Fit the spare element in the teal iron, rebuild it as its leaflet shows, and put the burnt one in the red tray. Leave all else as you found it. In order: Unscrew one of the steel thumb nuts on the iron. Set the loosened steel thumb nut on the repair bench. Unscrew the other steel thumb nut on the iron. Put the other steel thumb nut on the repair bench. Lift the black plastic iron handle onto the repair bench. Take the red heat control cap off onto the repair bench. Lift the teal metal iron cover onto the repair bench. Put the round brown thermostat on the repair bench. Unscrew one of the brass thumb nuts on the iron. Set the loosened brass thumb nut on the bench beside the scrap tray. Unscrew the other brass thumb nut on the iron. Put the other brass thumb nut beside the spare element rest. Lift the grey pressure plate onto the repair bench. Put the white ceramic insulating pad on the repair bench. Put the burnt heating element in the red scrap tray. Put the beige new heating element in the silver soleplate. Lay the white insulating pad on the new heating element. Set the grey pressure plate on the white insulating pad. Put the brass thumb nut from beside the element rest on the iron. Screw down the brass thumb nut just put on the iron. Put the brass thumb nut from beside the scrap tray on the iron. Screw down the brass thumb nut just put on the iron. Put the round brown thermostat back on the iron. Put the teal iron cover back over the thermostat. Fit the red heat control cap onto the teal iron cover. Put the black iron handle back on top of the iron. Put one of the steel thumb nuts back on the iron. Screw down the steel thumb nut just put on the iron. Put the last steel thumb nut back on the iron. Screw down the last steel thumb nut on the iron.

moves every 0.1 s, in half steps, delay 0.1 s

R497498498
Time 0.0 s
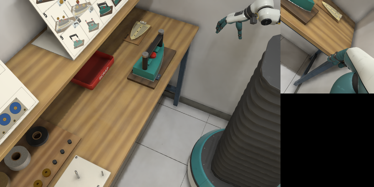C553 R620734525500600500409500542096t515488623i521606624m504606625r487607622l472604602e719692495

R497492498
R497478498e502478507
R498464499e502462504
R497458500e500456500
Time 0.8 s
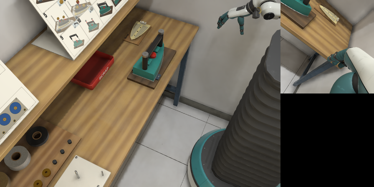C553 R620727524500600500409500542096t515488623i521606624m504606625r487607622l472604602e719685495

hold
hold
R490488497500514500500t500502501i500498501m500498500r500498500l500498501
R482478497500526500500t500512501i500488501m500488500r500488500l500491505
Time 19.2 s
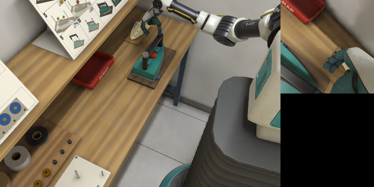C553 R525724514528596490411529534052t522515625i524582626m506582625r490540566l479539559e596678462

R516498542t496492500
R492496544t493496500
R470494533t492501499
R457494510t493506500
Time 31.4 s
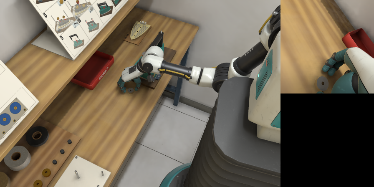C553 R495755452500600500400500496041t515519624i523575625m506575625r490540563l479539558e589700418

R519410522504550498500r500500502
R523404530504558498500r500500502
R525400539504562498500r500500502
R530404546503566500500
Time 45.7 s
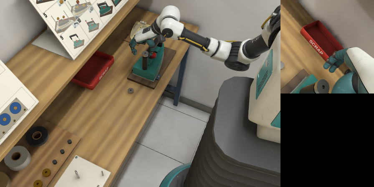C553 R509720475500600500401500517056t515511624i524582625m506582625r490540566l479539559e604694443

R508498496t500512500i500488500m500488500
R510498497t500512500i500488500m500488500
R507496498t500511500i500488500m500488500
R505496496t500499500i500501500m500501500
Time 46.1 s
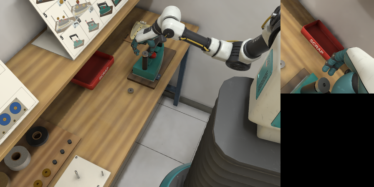C553 R510721474500600500401500517038t515519624i524572625m506572625r490540566l479539559e606694443

R505498496t500503499i500501500m500501500r500500499l500500499
R505498496t501509498i499500499m500500499r500500497l501500497
R505498496t501519496i499490498m500490497
R502498497500498500500r500500497
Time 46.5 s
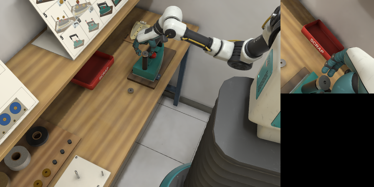C553 R512721474500600500401500517029t516525624i523569625m506569625r490540564l479539558e608694444

R501496498500496500500r500500497l501500497
R498496499500494500500t501513497i499493499m499494499
R498496499500486500500i499492499r500500497
R498498499500452500500t501514496i499492498r500501497l500500498
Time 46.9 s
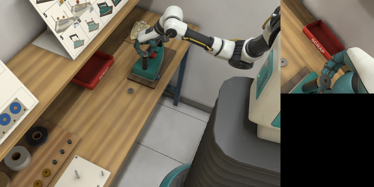C553 R512721474500600500401500514022t515528624i523565625m506565624r490540561l479539555e608693445

R500498497500418500500t502516496i499491498m500493498l500500498
R501498498498400499500
R500496497498402499500r500501498l500501499
R500494497499434502500
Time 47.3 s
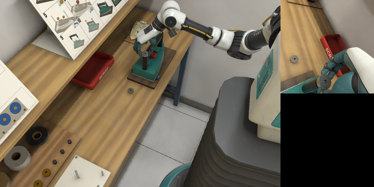C553 R512721474501600501408501461022t516528624i523565625m506564624r490541558l479539553e603686455

R498492496499470502500
R501486496t501516495m500494498r499501499l500501499
R501482496
R501480498
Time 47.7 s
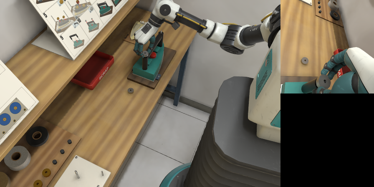C553 R512719474500600500418500442022t516528624i523565625m506564625r490542557l478541552e601684456

R500480497r500501499l500501499
hold
hold
R501496498
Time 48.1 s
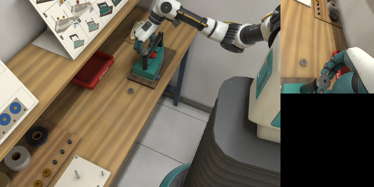C553 R512717474500600500418500442022t516528624i523565625m506564625r490543556l478542551e601684457

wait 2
R478496489501512498500
R456498479501528498500
R434516468500544500500
R427540467502554501500
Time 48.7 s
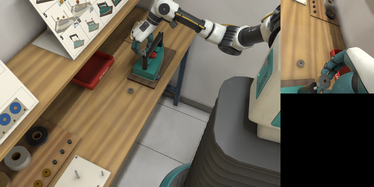C553 R506717472501600500412501453022t516528624i523565625m506564625r490543556l478542551e594688450

R429564468502558501500
R436578472502558501500
R441584472502556501500
R441584472502556501500
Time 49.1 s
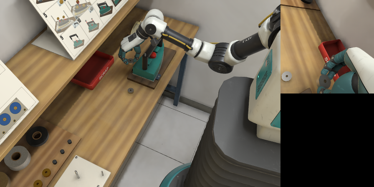C553 R493731466501600499401501490022t516528624i523565625m506564625r490543556l478542551e584695432

R439586474502558501500
R444584475503558500500
R454584478503552500500
R466576482504544501500
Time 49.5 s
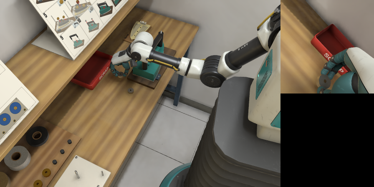C553 R481748462501600499404501529022t516528624i523565625m506564625r490543556l478542551e573694419

R481562488503528502500
R495542494
R501520498
hold
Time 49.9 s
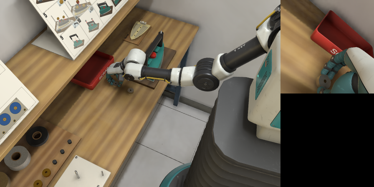C553 R477760460501600500410501544022t516528624i523565625m506564625r490543556l478542551e569692416

hold
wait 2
R501500498
hold
hold
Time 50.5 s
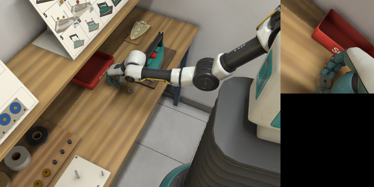C553 R477760460500600500410500544022t516528624i523565625m506564625r490543556l478542551e568691416

Rt500512497i499493498m500496499
Rt500504499i500498499m500498499
Rt500499500i500501500m500501500
Rt500497500i500503500m500503500
Rt500496500i500505500m500505500
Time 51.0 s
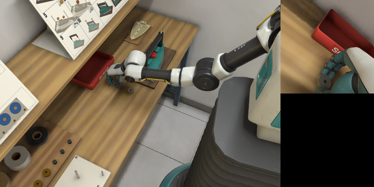C553 R477760460500600500410500544024t516526624i523566625m506565625r490543556l478542551e568691416

Rt500491500i500511500m500511500r500500503l500498504
Rt500493500i500509500m500509500r500499504l500499503
Ri500507500r500498507l501498506
Rt500499500i500501500m500501500r500499504l501499503
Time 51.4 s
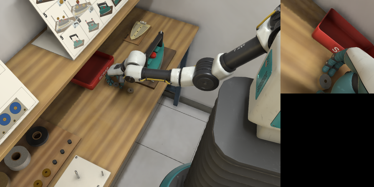C553 R477761460500600500410500544041t515519624i523575625m506574625r490542558l478540553e568691416

Ri500499500r500500504l500500502
R501492498r500500502l500500502
R503474500r500500502
R506450502r500500502
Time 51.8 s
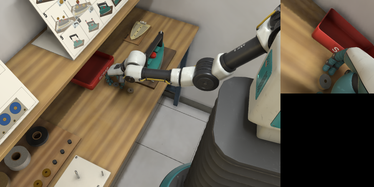C553 R477760460500600500410500544043t515518624i523576625m506575625r490541564l478540557e569692416

R518428519500500497500r500500502l501500502
R533418535
R546414552498500496500r500499501
R556414558
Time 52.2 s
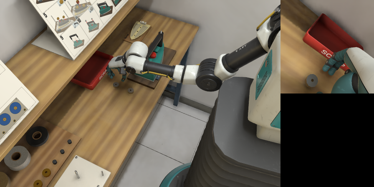C553 R482746465501600500410501544042t515518624i523575625m506575625r490541566l479539559e575694420

R559412565498500496500
R560414563496500495500
R562416564
R567422564
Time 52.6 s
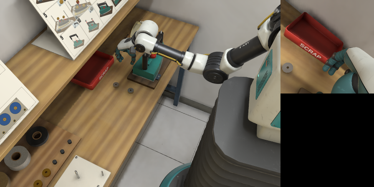C553 R493730478504600498410504544042t515518624i523575625m506575625r490540566l479539559e584694433

R581436562
R594452554500500500500
R600476546502500504500
R595494537504500505500
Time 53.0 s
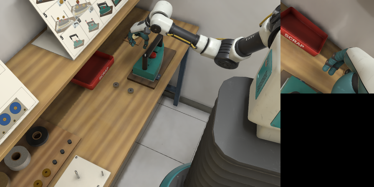C553 R510719490504600498410504544042t515518624i523575625m506575625r490540566l479539559e604690450

R569514522502500504500
R538526509502500504500
R512538501
R503540500
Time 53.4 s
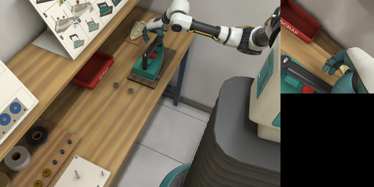C553 R522723494500600500410500544042t515518624i523575625m506575625r490540566l479539559e618686455

R498526499
hold
hold
hold
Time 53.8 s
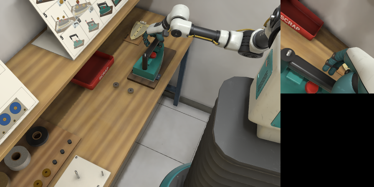C553 R522728494500600500410500544042t515518624i523575625m506575625r490540566l479539559e618688453

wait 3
R498496499
hold
hold
R500496497
hold
Rt500511500i500488500m500489500
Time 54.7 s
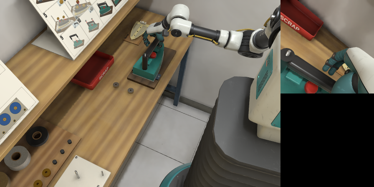C553 R522727495500600500410500544042t515518624i523575625m506575625r490540566l479539559e617688453

R498498496500498500500
Rt500511500i500488500m500489500
Rt500510500m500489500
Rt500497500i500500499m500499500
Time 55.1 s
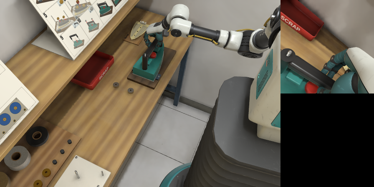C553 R522727494500600500410500543022t515528624i524564626m506564625r490540566l479539559e617688453

Rt500506498i499496499m500498499r500500499l500500499
Rt501515495i499492498m500496497r500500497l500500497
Rt502522493i499490497m500492496
Rt502520494i499490497r500500497
